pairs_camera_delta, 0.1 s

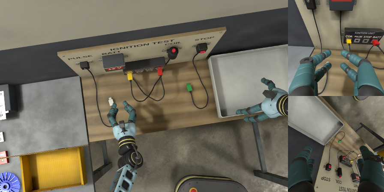R 357 13 999, -26 -9 96, -64 76 -10, 112, tips 19 -66 131, 19 66 131, -19 66 131, -19 -66 131. L -89 45 1191, -19 -82 54, 98 -21 3, 23, tips 19 19 131, 19 -19 131, -19 -19 131, -19 20 131. Base. Camera 1317, -1 -13 -99

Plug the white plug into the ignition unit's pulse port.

R: position x=+0 y=-1 z=+0 | L: position x=-29 y=+24 z=+37 rotation rx=+0.9 ry=-0.3 rz=-2.5 grip=+1 thumb thumb_x=+0 thumb_y=+0 thumb_z=+0 index index_x=+0 index_y=+1 index_z=+0 middle middle_x=+0 middle_y=+0 middle_z=+0 ring ring_x=+0 ring_y=+0 ring_z=+0 | base forward=+0 left=+0 turn_left=+0.0
